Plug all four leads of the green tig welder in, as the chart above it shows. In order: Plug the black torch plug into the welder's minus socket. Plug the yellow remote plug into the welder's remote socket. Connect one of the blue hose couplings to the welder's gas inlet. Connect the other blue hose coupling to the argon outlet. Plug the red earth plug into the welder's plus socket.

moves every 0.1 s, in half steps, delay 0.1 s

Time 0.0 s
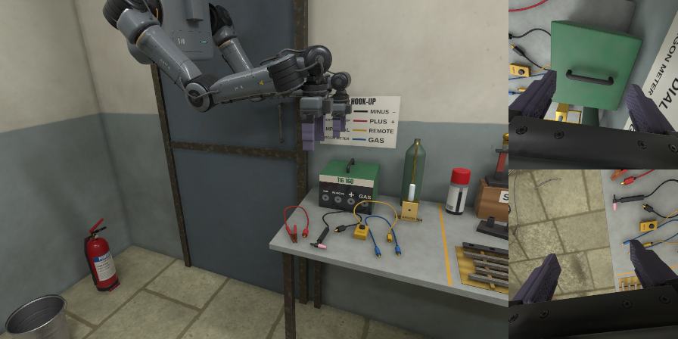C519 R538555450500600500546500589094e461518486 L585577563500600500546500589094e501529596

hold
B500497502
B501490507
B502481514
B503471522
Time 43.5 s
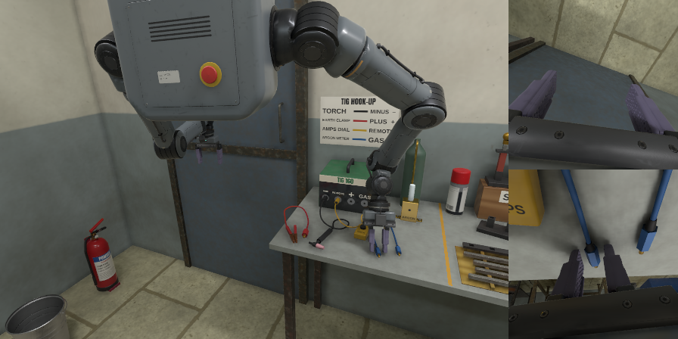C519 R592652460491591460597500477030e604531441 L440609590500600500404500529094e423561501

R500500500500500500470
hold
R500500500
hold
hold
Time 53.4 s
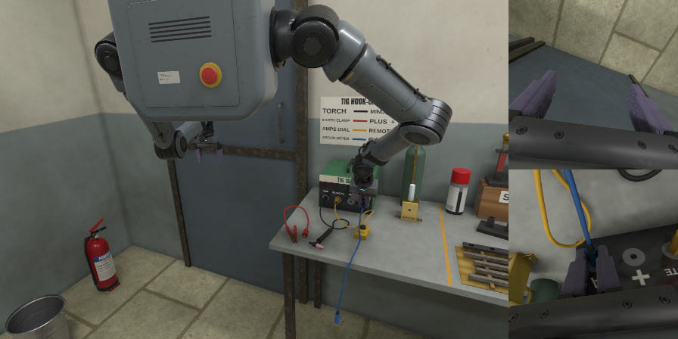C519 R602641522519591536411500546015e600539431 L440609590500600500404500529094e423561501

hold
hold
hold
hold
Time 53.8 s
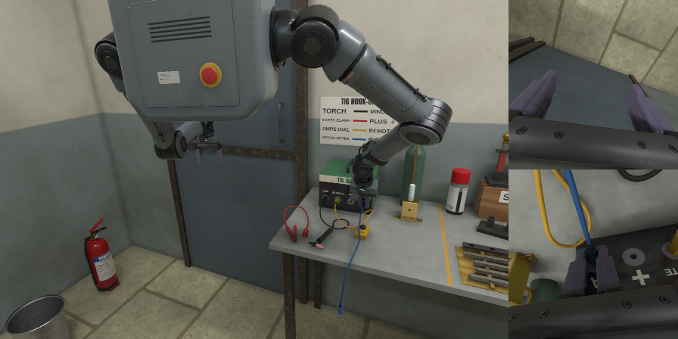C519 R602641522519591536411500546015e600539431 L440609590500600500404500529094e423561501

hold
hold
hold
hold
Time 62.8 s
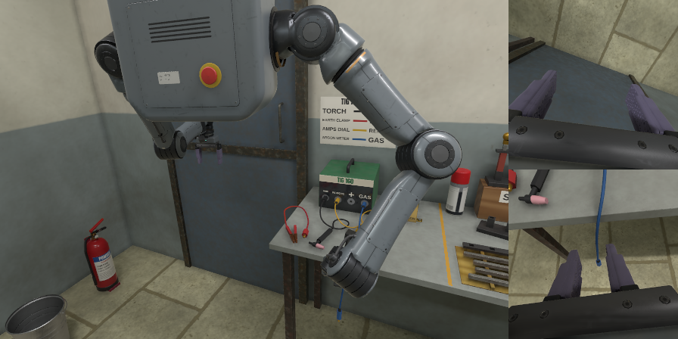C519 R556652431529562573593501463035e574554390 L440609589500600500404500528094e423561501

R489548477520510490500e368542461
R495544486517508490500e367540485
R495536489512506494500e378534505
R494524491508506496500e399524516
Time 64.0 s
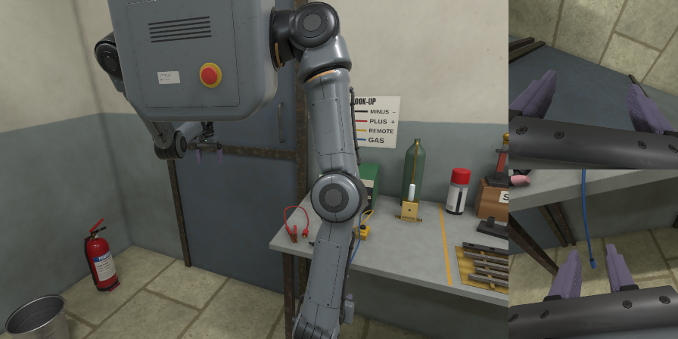C519 R554664426541545579589500454035e539564387 L440609590500600500404500529094e423561501

R498528499e500528500 L500528500e500528500
R500542500e494540501 L500540500e500538500
R500552500e475548511 L500550500e500542500
R500552500e463552517 L500552500e498542499
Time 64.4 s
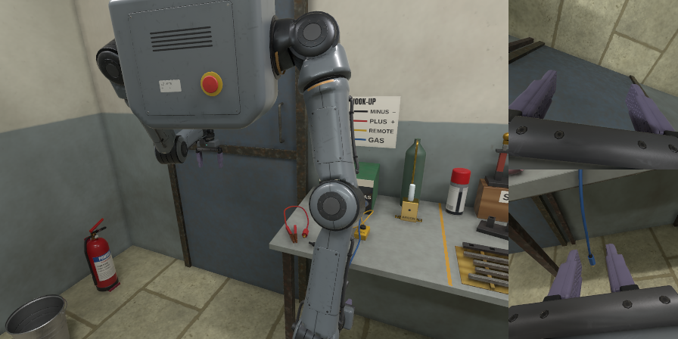C519 R554672426541545579589500454035e536573389 L440617589500600500404500529094e423569501

R497546500e481546509 L500544500e498542499
R500544500e495542504 L500542500e500542500
R504540498e507540497 L500542500e500542500
R500540500e506540499 L500540500e500542500
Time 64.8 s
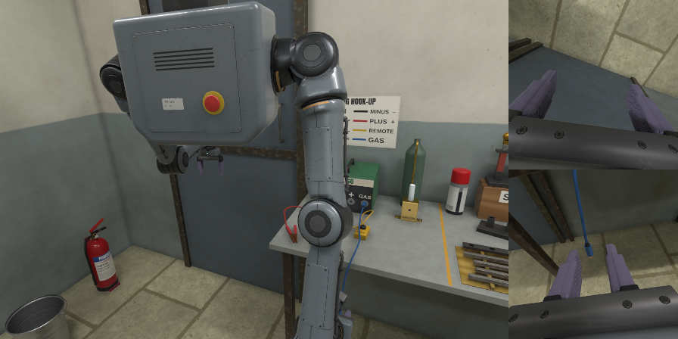C519 R554682426541545579589500454035e533582390 L440627590500600500404500529094e423578501

R500540500e507540497 L500538500e500542500
R500542500e503542500 L500542500e500542500
R500540500e511540495 L500540500e500542500
R500532500e536532484 L500530500e502542501
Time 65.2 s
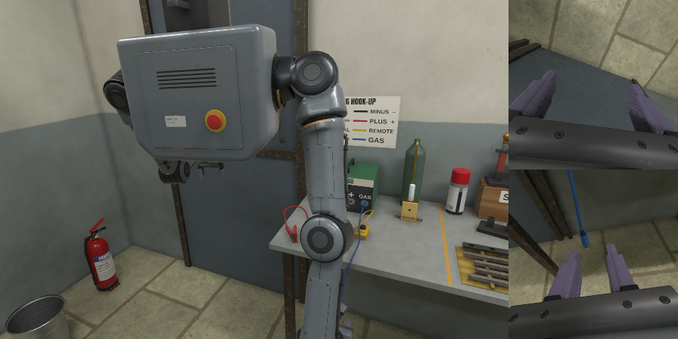C519 R554690426541545579589500454035e534589390 L440635590500600500404500529094e423585501

R500518500e536520484 L500516500e502528501
Re515506493
hold
hold
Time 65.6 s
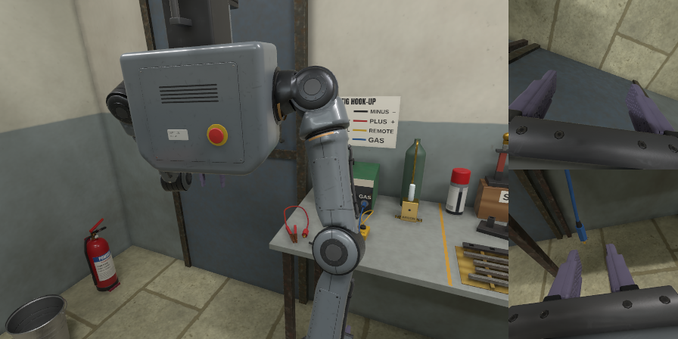C519 R554694426541545579589500454035e539594387 L440639590500600500404500529094e423591501

hold
hold
R502502504500496500500
R501506508499492502500
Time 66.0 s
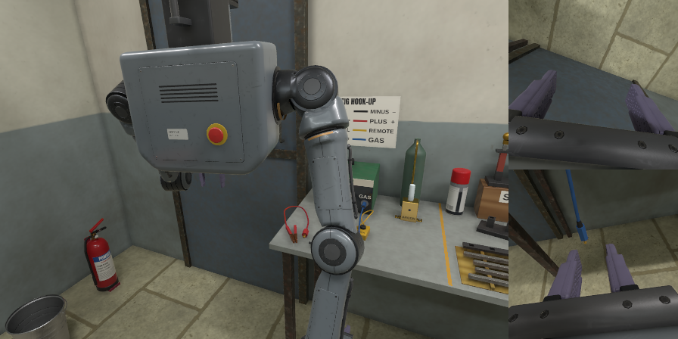C519 R554694426541545579589500454035e539594387 L440639590500600500404500529094e423591501

R504512518499486502500
R508514526500480500500e509502509
R510518534500476500500e513502509
R509518539497476500500e521504515
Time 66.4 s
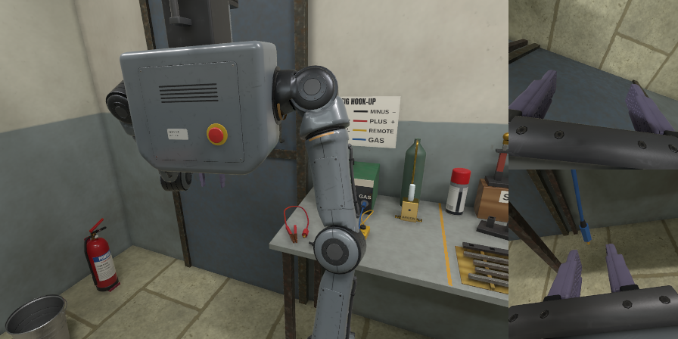C519 R555697430531546583594500466035e541595389 L440639590500600500404500529094e423591501

R508518543497482500500e525502516
R510516544499486502500e526502512
R507510542500492500500e527500507
R509506536500496500500
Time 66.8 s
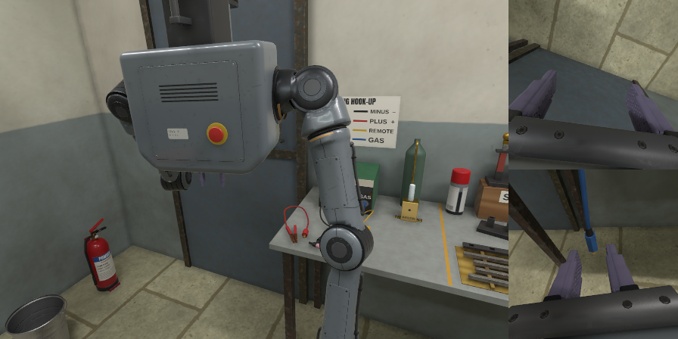C519 R557700440519547586598500478035e547595392 L440639590500600500404500529094e423591501

R506504526
R503502517
hold
R500500500
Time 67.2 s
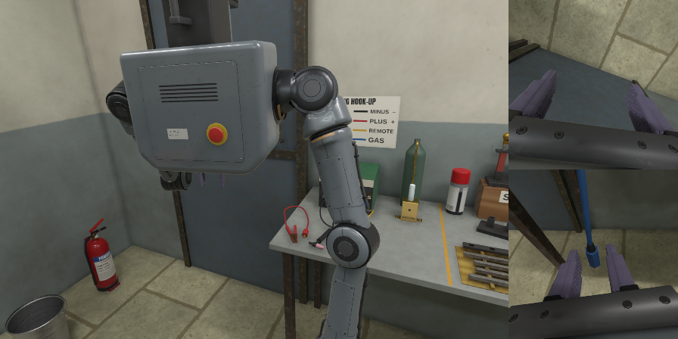C519 R558701445518547586598500479035e549595393 L440639590500600500404500529094e423591501

hold
R500500500500500500465
hold
hold
hold
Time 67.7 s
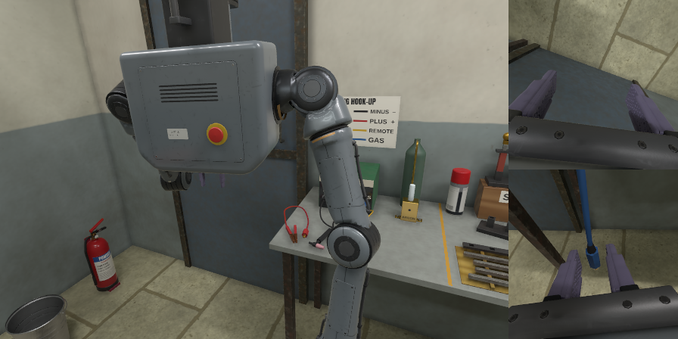C519 R558701445518547586598500479033e549595393 L440639590500600500404500529094e423591501

hold
hold
hold
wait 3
R498490499
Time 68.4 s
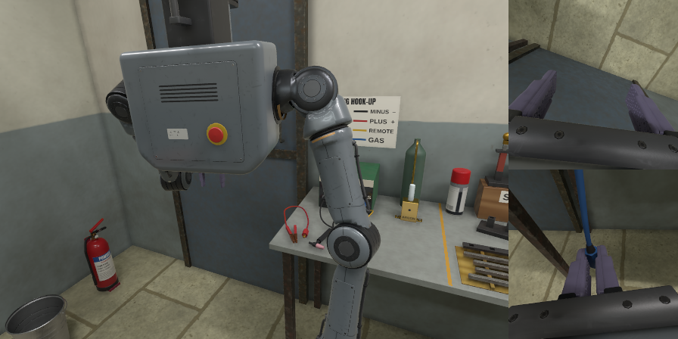C519 R558701445518547586598500479013e549595393 L440639590500600500404500529094e423591501

R498476496497500500500
R498456489492500501500
R497438483489502502500e606446473
R496426482485504504500
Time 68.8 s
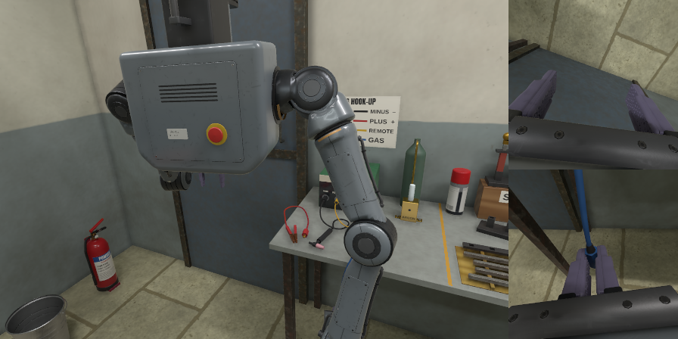C519 R558694443519551584598500478013e567586388 L440639590500600500404500528094e423591501

R492420484484506505500
R493416485480510508500 L500500500
R498412489474514508500
R501406491470516510500
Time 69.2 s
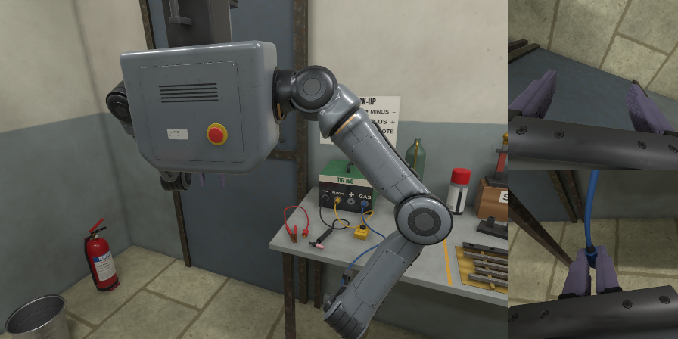C519 R557676439522564574596500472013e586570385 L440639589500600500404500529094e423591501

R507400497464524516500
R510400500459530519500
R513406507456534523500
R515416511458536527500
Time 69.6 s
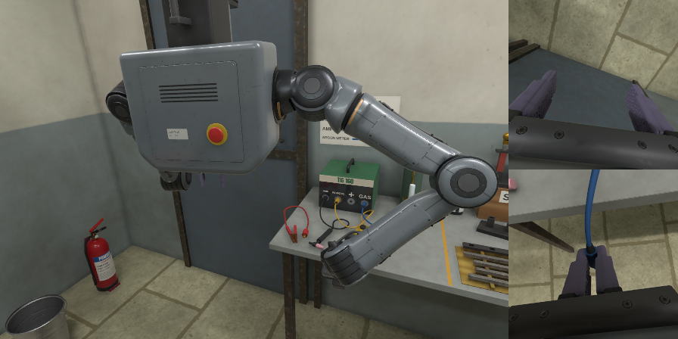C519 R559655438524585547589500454013e603551389 L440639589500600500404500529094e423591501

R513438512469530522500
R513462509481522513500
R507478507487516511500
R504482508489514512500
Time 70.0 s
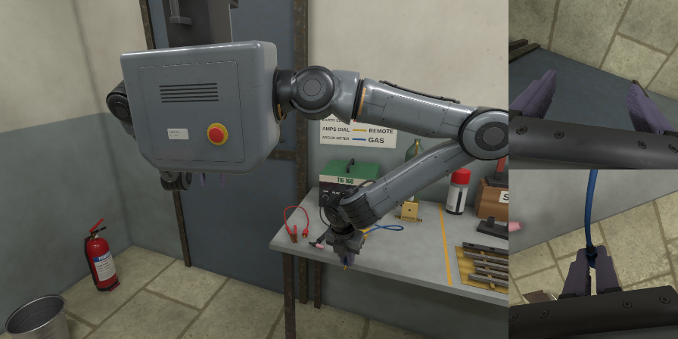C519 R562643440519595524578500437013e612533398 L440639590500600500404500529094e423591501

R508482506489516512500
R509482504487516511500
R509482504486516512500
R514480508487522515500
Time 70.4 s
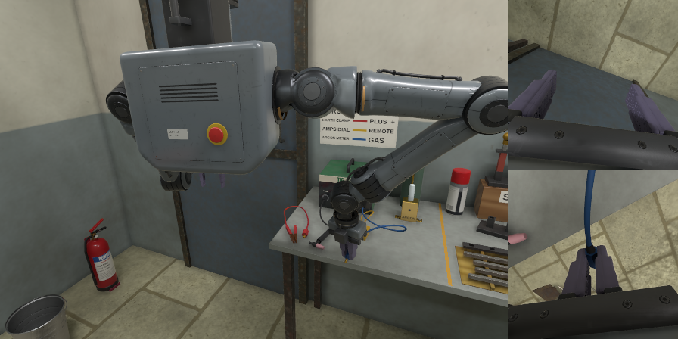C519 R563639442513598514570501429013e615523403 L440639589500600500404500529094e423591501

R521476512484528518500
R522476514483530520500
R523476516484536523500
R531472525484548528500
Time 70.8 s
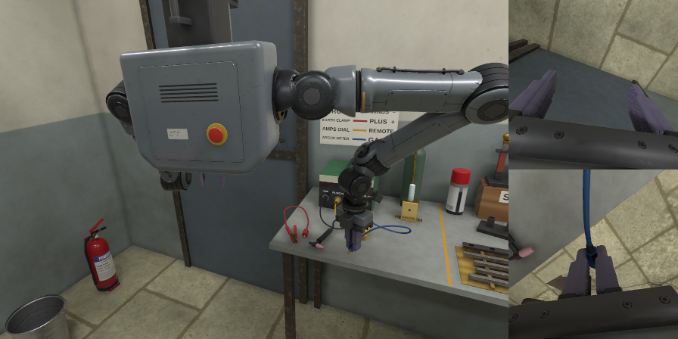C519 R568633445501600502554501416013e616518405 L440639590500600500404500529094e423591501

R539470535485560534500
R542474541488566533500
R544478542493568530500
R544484542500570524500
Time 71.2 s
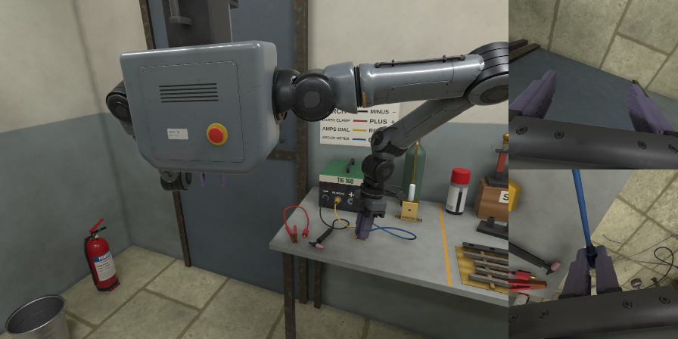C519 R576628452477597497511500401013e615508404 L440639590500600500404500529094e423591501

R547488544503572520500
R550492544505572514500
R552496545506572509500
R553502543504572505500
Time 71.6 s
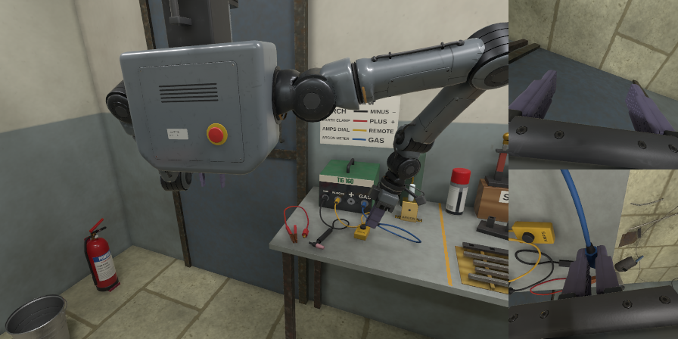C519 R587625462467593515458500409013e614502403 L440639589500600500404500529094e423591501

R554506544502572504500
R559510545503572502500
R560512546504572501500
R562516545502570501500
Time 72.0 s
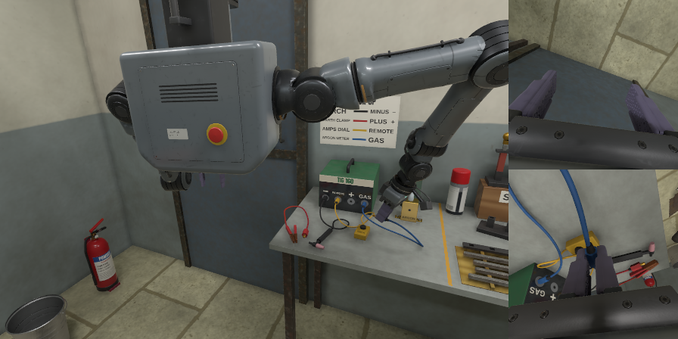C519 R600627471478592533417500445013e614504401 L440639590500600500404500529094e423591501

R564518544500570500500
R566522545501570498500
R568524547501568498500
R568528547500566500500
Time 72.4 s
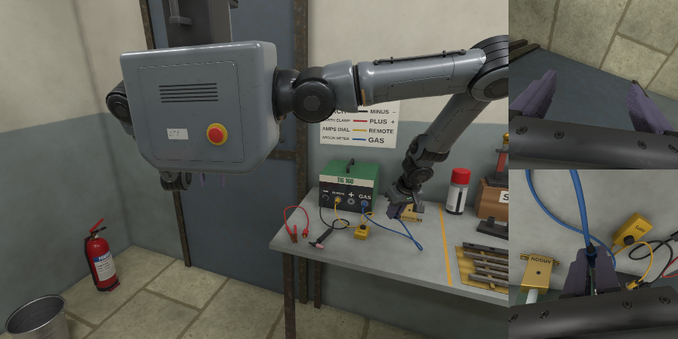C519 R614631481498592540400500495013e615513403 L440639589500600500404500529094e423591501

R564532544500562500500
R555534537500552500500
R543532529500540497500
R527524517500524497500
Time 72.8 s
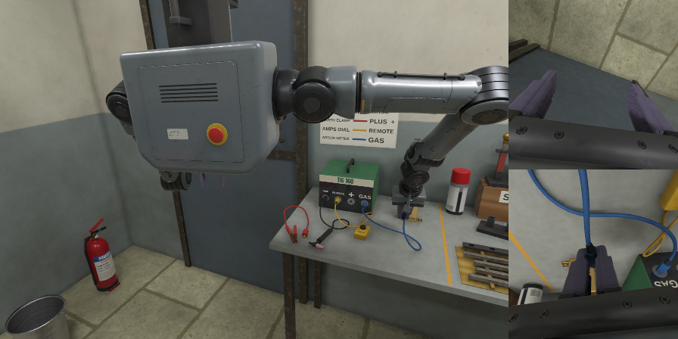C519 R627638490514591538407499537013e616526407 L440639590500600500404500529094e423591501

R513516509500512500500
R508508503500506500500
hold
hold
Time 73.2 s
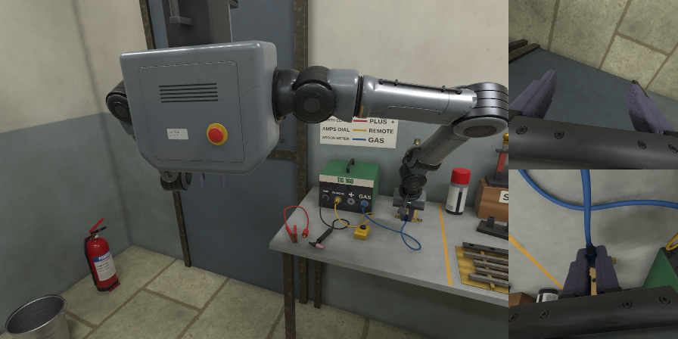C519 R630641492519591536411500546013e615530408 L440639589500600500404500529094e423591501

R505500504
R513502509
R522502521
R527502527
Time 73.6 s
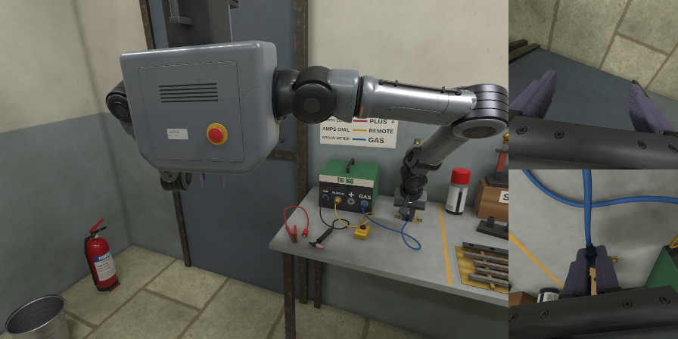C519 R632641494518591536411500546013e615532410 L440639589500600500404500529094e423591501

R525502530
R519502529500502500500
R514500522
R510498517501500498500
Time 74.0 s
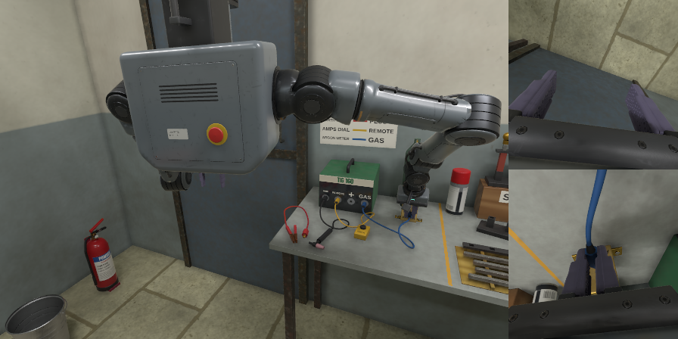C519 R637642500519591536411500546013e615537413 L440639590500600500404500529094e423591501

R508498513
R512496521504500498500
R515490531507500497500
R519486541511500495500
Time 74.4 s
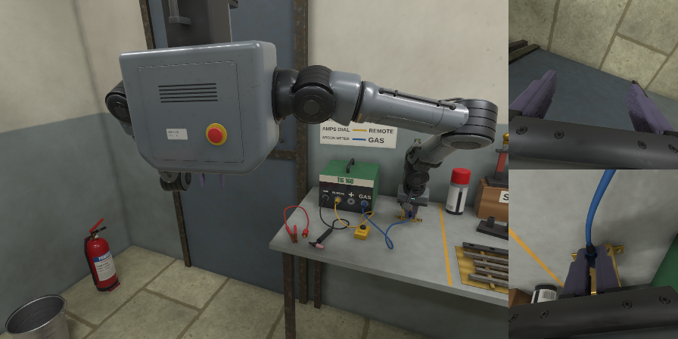C519 R637643500518592535411500546013e615538414 L440640589500600500404500529094e423591501

R524482549512500494500
R529480556513502492500
R531476562515502493500
R534474569517502493500
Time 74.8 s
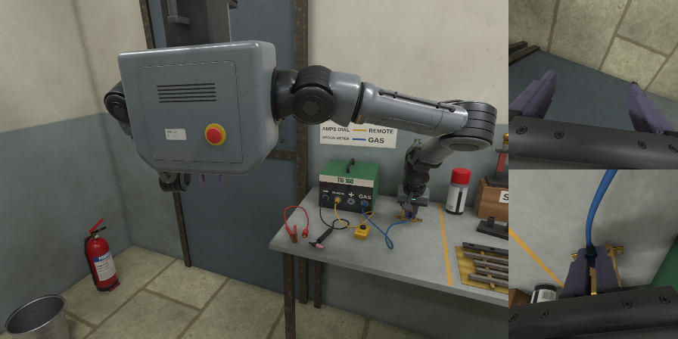C519 R637643500519592535411501545013e615538414 L439640587500600500404500529094e423591501

R536474570
hold
hold
hold
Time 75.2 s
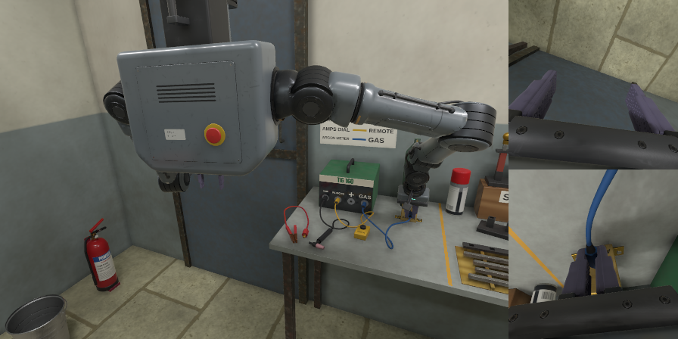C519 R637643500518592534411501545013e615539415 L439640587500600499404500529094e423591501

R526478553516502495500
R515484533512502497500
R505488514510502497500
R495492496506502499500
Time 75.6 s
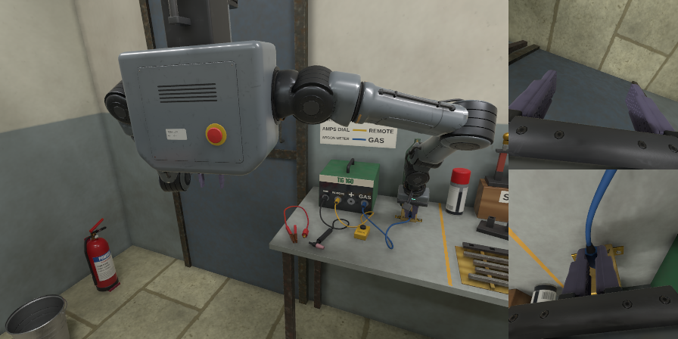C519 R637643500518592535411500546013e615538414 L439640589500600500404500528094e423591501

R495496494
hold
hold
hold
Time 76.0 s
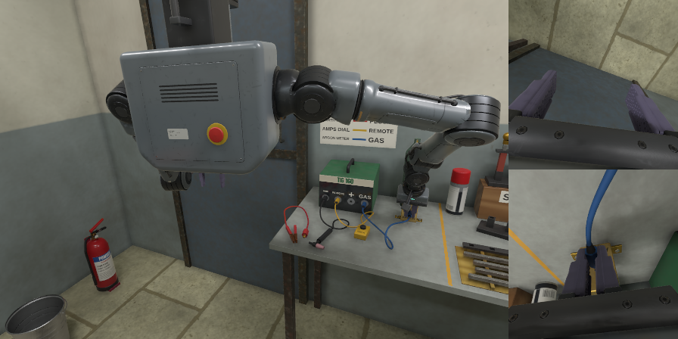C519 R636642500519591537411500546013e615536412 L440639589500600500404500528094e423591501

hold
hold
R502500501
R504498505
